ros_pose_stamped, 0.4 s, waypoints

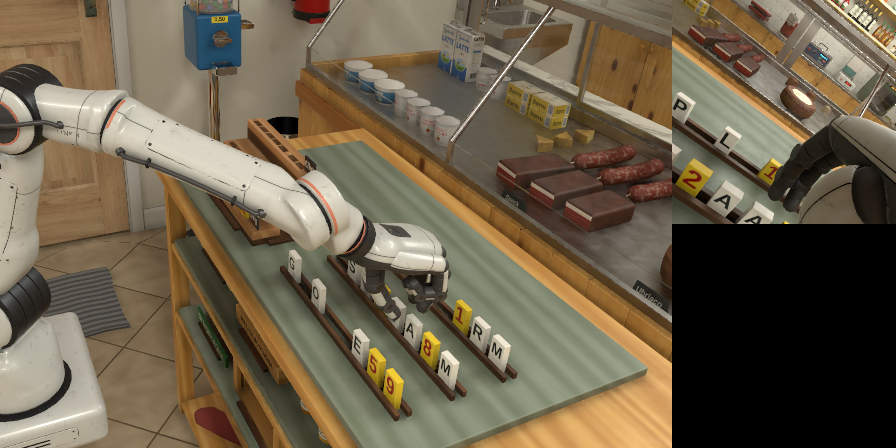R 631 -300 117, 23 0 -97, 97 2 23, 24, tips 21 44 177, 33 89 178, 9 89 178, -14 57 94, -30 55 85. Base. Camera 86 -1033 784, 42 75 -51, 89 -45 6
pose: {position: {x: 0.6309, y: -0.3003, z: 0.1166}, orientation: {x: 0.696, y: 0.709, z: 0.081, w: 0.081}}
gripper: {position: 0.0241}
thumb: {thumb_x: 0.0214, thumb_y: 0.0437, thumb_z: 0.1767}
index: {index_x: 0.0332, index_y: 0.0892, index_z: 0.1777}
middle: {middle_x: 0.0087, middle_y: 0.0891, middle_z: 0.1781}
ring: {ring_x: -0.0137, ring_y: 0.0573, ring_z: 0.0940}
little: {little_x: -0.0300, little_y: 0.0551, little_z: 0.0848}
base: {forward: 0.0000, left: 0.0000, turn_left: 0.000}

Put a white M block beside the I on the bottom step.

pose: {position: {x: 0.6563, y: -0.3980, z: 0.1007}, orientation: {x: 0.697, y: 0.707, z: 0.080, w: 0.086}}
gripper: {position: 0.0249}
thumb: {thumb_x: 0.0215, thumb_y: 0.0435, thumb_z: 0.1767}
middle: {middle_x: 0.0087, middle_y: 0.0899, middle_z: 0.1786}
little: {little_x: -0.0296, little_y: 0.0551, little_z: 0.0849}
